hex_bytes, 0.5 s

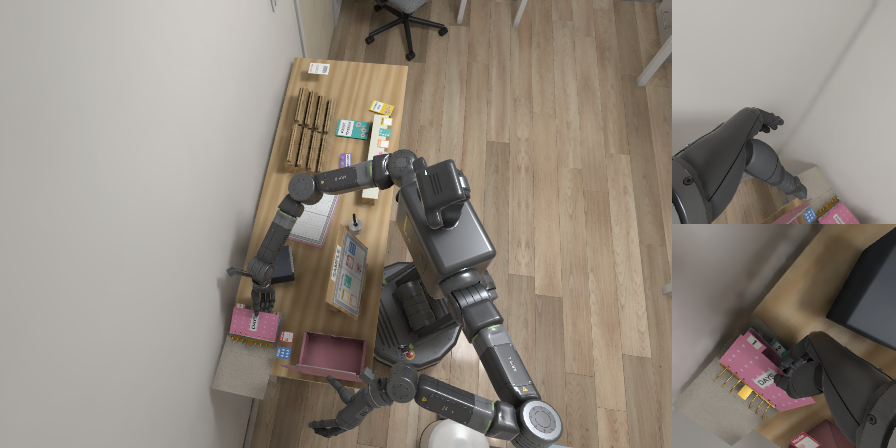R -382 1651 389, -13 55 -82, -5 83 56, 0, tips 16 39 124, 22 54 126, 4 53 124, -12 51 121, -28 50 109. L -107 1240 63, -76 58 30, 35 -2 94, 96, tips 15 12 123, 21 -106 124, 4 -106 125, -13 -107 122, -28 -104 102. Base. Camera 1705, -5 91 40, 100 6 0

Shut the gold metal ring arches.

800800800800800800CEA7F977A8077F788E7F77FE87080D7FD8968008018A47FF800800800800800800000800800800800800800800800800800800800800800800800800800
